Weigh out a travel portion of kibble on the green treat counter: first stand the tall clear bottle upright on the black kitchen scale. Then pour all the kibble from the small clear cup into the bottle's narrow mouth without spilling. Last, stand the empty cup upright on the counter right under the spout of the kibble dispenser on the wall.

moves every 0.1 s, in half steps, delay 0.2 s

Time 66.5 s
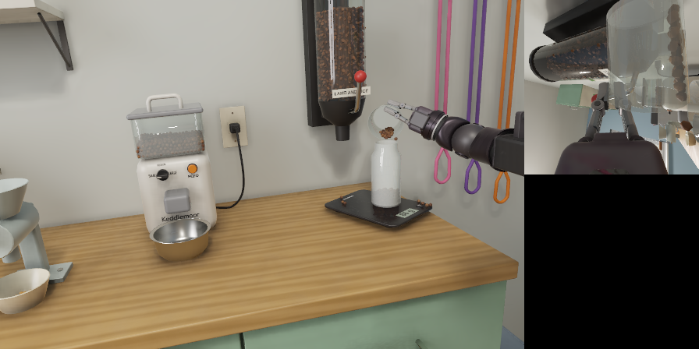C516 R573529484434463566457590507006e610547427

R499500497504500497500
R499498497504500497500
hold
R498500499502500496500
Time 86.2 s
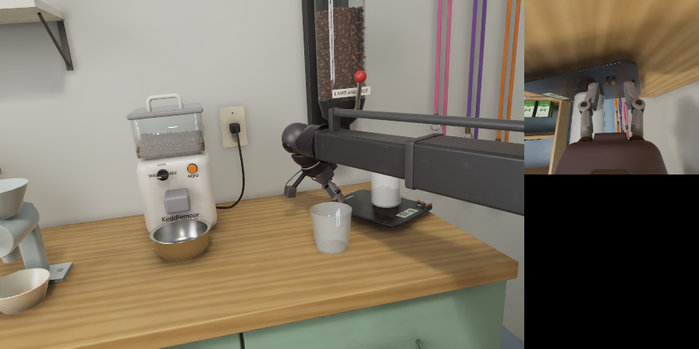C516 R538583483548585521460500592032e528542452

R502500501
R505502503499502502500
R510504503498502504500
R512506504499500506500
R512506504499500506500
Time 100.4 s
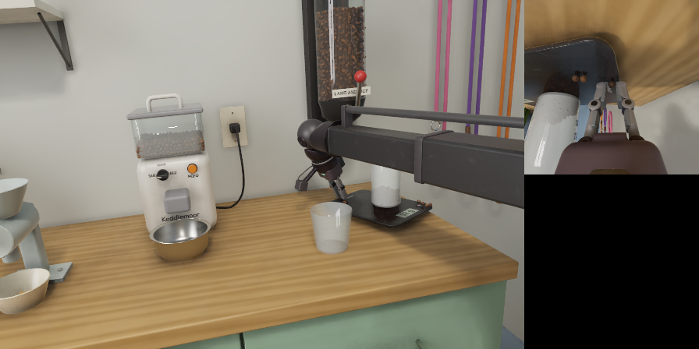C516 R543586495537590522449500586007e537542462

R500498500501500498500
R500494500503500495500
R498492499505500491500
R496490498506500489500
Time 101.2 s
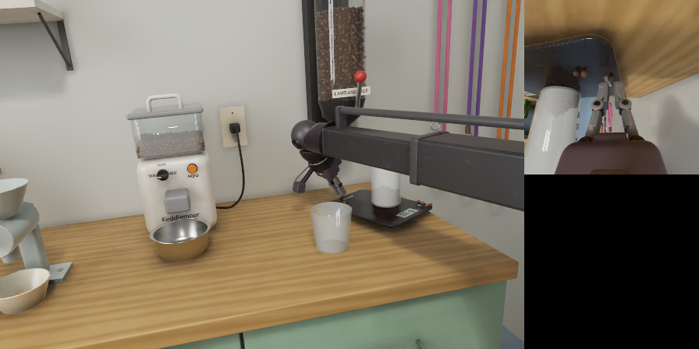C516 R542583495545585527449500586006e533542460

R498492499503500495500
R499496497502500496500
R500500500
hold
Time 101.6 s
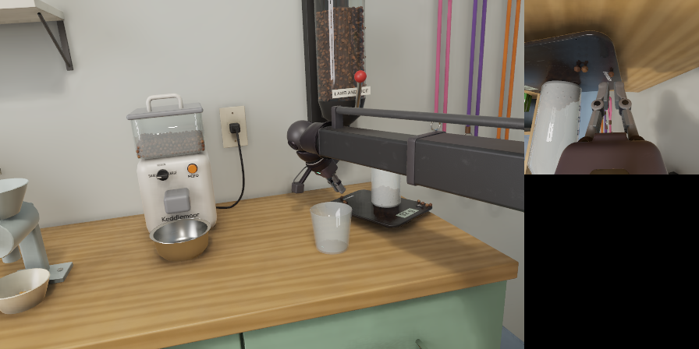C516 R542582494549582529449500586006e531542458

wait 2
R500496500
R500488500e501490498
R500484500e501484498
R500488500e501488498
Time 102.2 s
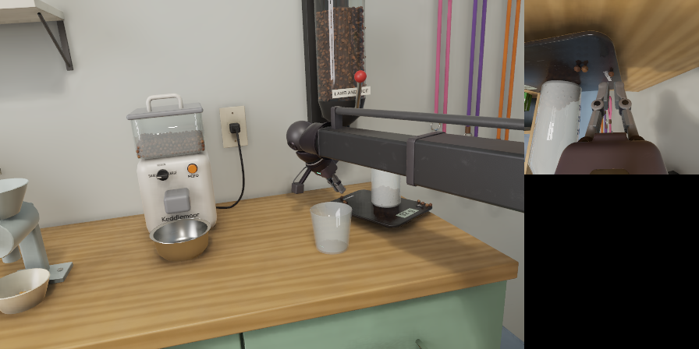C516 R542582494549582529449500586006e531542458

hold
hold
R502502496499498502519
R503502490
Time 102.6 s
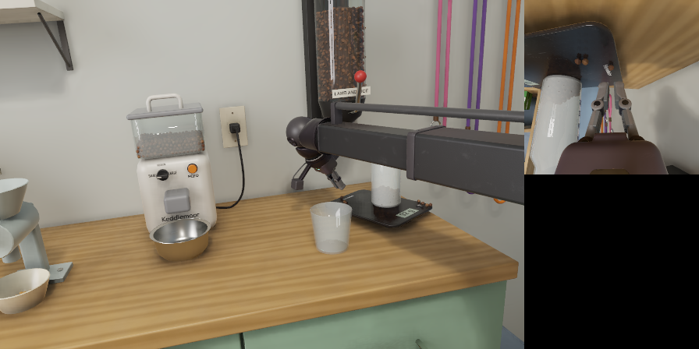C516 R541579494549582529449500586006e531539458

R504506480497498505500
R503508472495496509500
R505510469494494511500
R506510467493494510500
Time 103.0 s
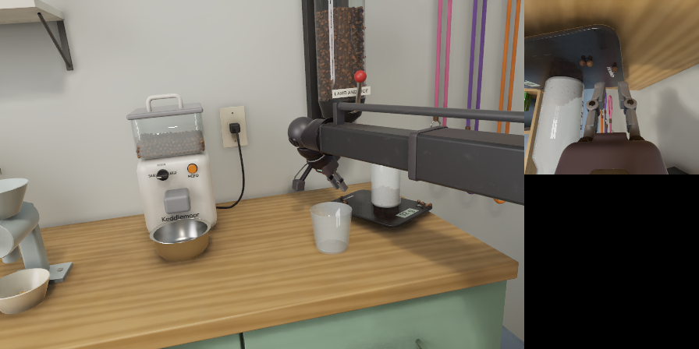C516 R542580492547583529448500585022e532539456

R506512472492494511500
R506514476491494513500
R504512484490496515500
R505512491490498515500
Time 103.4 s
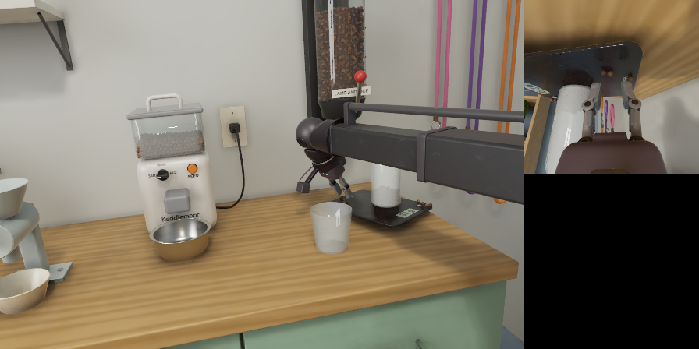C516 R543583485538589526444500583025e538539450

R504512497491500513500
R504510502492500511500
R500506504493500510500
R500504504494502508500
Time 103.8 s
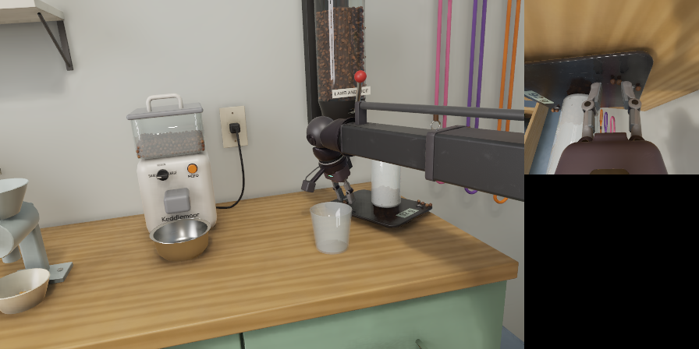C516 R544585483528594520443500582025e543539451

R503504504497502505500
R501502503498500504500
hold
hold
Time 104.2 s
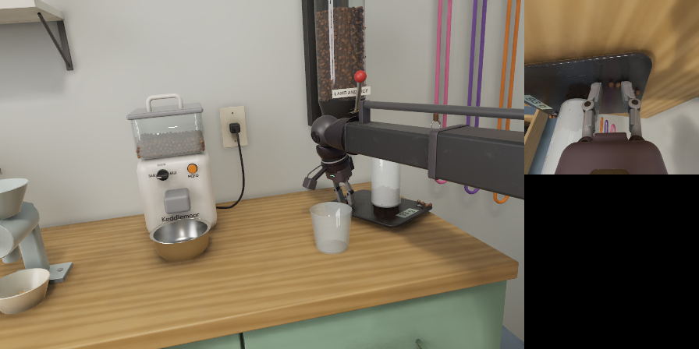C516 R544586484524596517443500582025e544539453

hold
R503500499
R505502496
R510502489499498502500
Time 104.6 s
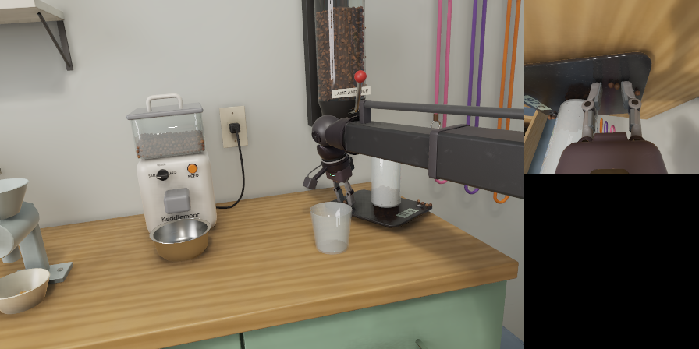C516 R544586484523596516443500582025e545539454

R513500484
R517498480497496501500
R520500474497494501500
R522500471500494500500
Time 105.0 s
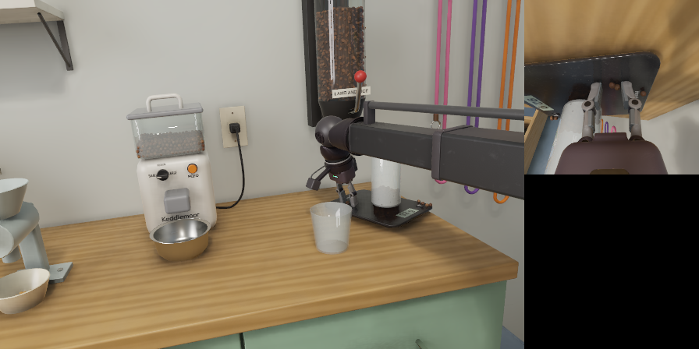C516 R546586481522596516442500581025e548539451

R522500471500494500500
R522500471500494500500
R523500474500494500500
R523500474500494500500
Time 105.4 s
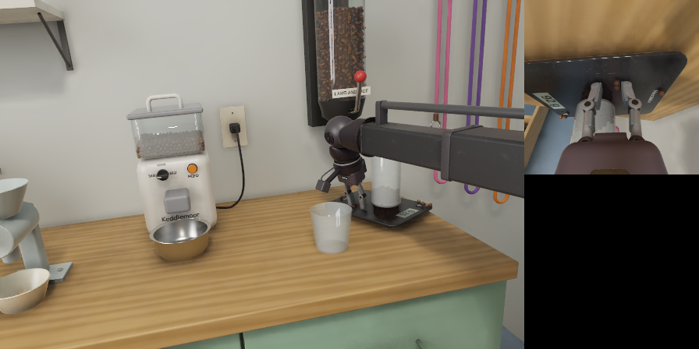C516 R551586475521596516438500579025e553539444

R523500474500494500500
R526500473500494500500
R526500473500496500500
R525500475500496500500
